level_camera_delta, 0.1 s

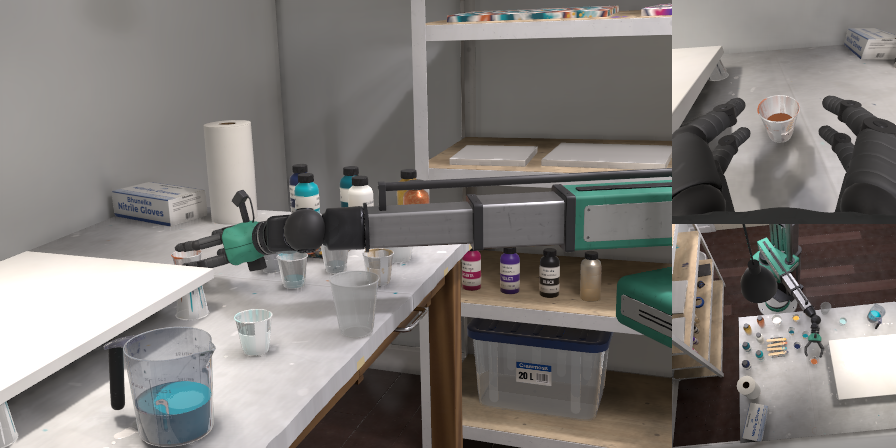R -267 445 1532, -80 26 54, 56 0 83, 80, tips 18 -48 147, 18 48 147, -18 48 147, -18 -48 147. Camera 511, -1 26 97, 100 5 0

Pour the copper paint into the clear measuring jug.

R500499500500500500501t500500500i500500500m500500500r500500500
